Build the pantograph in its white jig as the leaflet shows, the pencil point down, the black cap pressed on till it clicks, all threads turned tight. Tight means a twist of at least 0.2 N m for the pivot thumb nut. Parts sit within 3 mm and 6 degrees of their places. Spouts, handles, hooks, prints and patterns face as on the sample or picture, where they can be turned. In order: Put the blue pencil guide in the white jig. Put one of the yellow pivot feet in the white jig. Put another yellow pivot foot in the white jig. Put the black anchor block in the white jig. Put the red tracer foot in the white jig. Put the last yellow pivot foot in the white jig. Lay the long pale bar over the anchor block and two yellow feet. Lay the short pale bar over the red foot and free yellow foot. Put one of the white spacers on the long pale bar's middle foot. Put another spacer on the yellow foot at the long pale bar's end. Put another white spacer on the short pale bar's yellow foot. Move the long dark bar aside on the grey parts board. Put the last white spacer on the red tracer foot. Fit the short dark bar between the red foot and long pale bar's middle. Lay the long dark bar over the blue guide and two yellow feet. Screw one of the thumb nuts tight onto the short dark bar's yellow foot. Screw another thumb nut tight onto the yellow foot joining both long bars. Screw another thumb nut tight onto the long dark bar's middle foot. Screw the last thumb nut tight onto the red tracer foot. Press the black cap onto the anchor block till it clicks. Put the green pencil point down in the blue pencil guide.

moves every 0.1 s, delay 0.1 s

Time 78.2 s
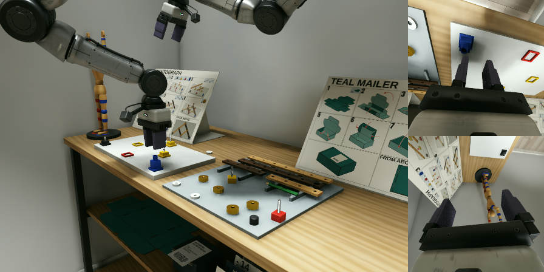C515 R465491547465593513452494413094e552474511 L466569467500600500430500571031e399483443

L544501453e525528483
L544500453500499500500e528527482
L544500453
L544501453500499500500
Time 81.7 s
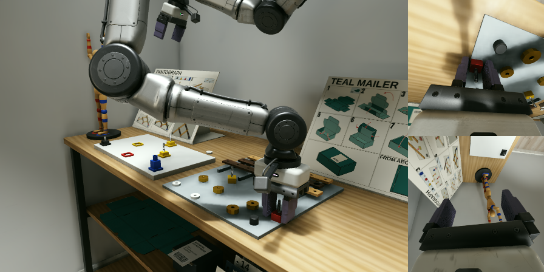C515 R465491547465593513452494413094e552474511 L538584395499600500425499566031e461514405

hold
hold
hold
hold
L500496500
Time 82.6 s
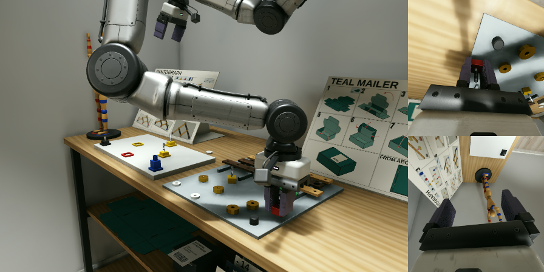C515 R465491547465593513452494413094e552474511 L538579395500600500425500566021e460514405

L487476513499500500500
L478481522
L470487531499501500500
L462494540499502500500
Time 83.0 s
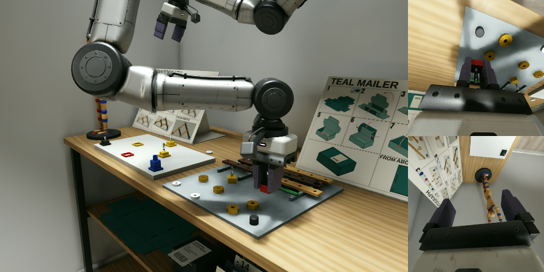C515 R465491547465593513452494413094e552474511 L531570402500600499425501566021e452513407

L456498546498502500500e457491532
L453500548498502500500e455488535
L453500548498502500500e456484533
L454501547e458481531
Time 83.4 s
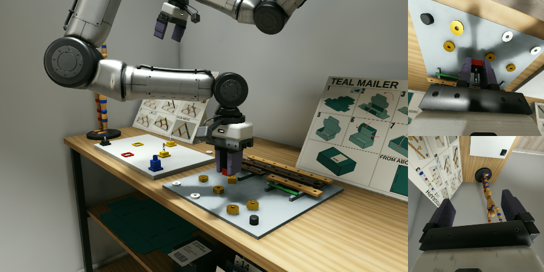C515 R465491547465593513452494413094e552474511 L511569421500600496427503569021e433509419

L454501547498501500500
L453500548498502500500
L453500548498502501500
L453500548
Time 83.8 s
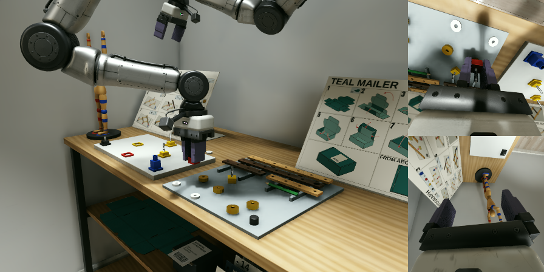C515 R465491547465593513452494413094e552474511 L490569440500600493429505570021e415500431

L454500548498501500500
L454500548498502500500
L454500548498502500500
L454501548498502500500
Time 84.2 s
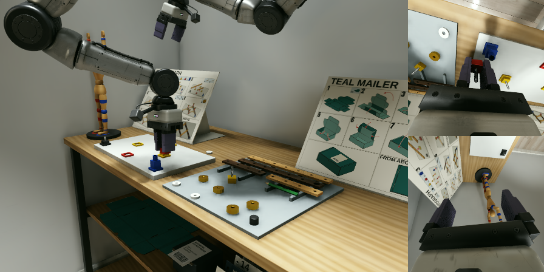C515 R465491547465593513452494413094e552474511 L470569460500600490431507572021e402487441

L453501548
L454500547499502501500
L456501544498502501500
L463506538e496489515
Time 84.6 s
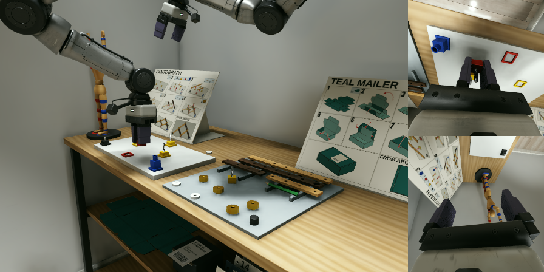C515 R464491547465593513452494413094e552474511 L449569480499599488433509573021e395477447

L470510531499501500500
L480512521
L488513512
L495512505500500500500
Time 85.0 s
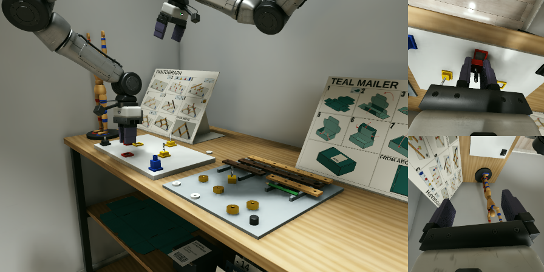C515 R464491547465593513452494413094e552474511 L437573492499599486433510574021e394474453

L498508502
L500504500
hold
hold
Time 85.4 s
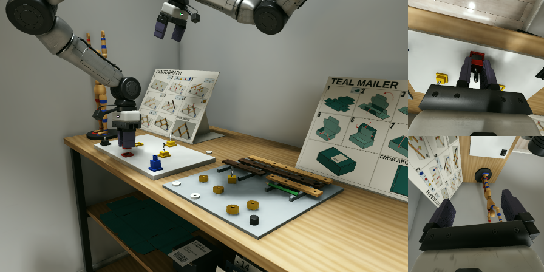C515 R465491547465593513452494413094e552474511 L436576493499599486433510574021e396476453

hold
L500500500
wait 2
L500503500
L500505499
L500506499
L500506499500500501500
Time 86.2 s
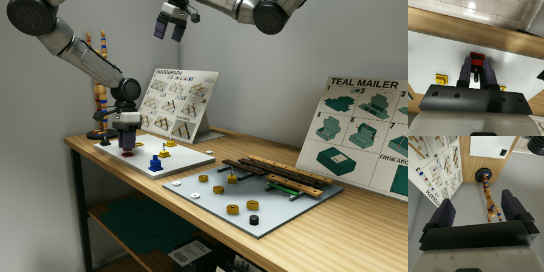C515 R465491547465593513452494413094e552474511 L436577492499599486433510574021e396477453

L500505500
L500504500
L500503500
L500502500
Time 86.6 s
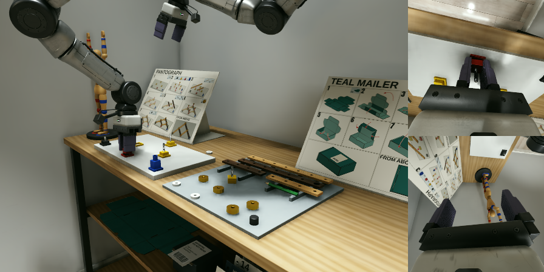C515 R465491547465593513452494413094e552474511 L436580492498599486433509574021e397478454

L500502502
hold
L500501502502500500500
L500501501504500499500
